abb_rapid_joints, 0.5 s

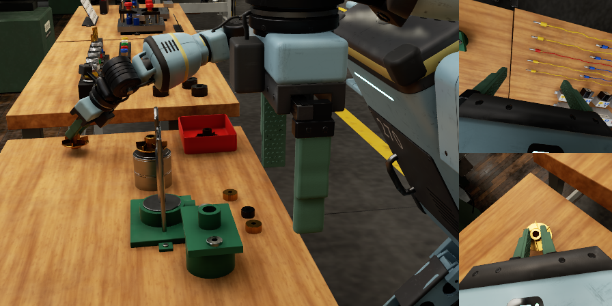R joints 117 51 -99 71 -130 54 69, 723 -490 55, 61 -34 -72, -50 -86 -2, 21. L joints 20 119 31 96 121 -103 20, 420 457 327, 0 0 -100, 0 100 0, 110. Torso joints 355. Base. Camera 520 867 516, -12 -92 -37, -99 13 -1
T_ROB_R: MoveAbsJ [116.9,51.4,-98.7,71.5,-129.8,53.8,68.6], vmax, fine, tool0;
T_ROB_R: g_MoveTo 20.5;
T_ROB_L: MoveAbsJ [19.6,119.0,30.6,96.0,120.9,-102.7,20.3], vmax, fine, tool0;
T_ROB_L: g_MoveTo 110.0;
Set_torso [355.1];
Set_base [0.0,0.0,0.0];

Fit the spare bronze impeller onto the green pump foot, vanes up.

T_ROB_R: MoveAbsJ [125.8,56.6,-98.1,95.8,-129.2,66.4,72.0], vmax, fine, tool0;
T_ROB_R: g_MoveTo 13.6;
T_ROB_L: MoveAbsJ [19.5,118.9,30.5,96.2,120.8,-102.5,20.3], vmax, fine, tool0;
Set_torso [356.5];
Set_base [0.0,0.1,0.0];
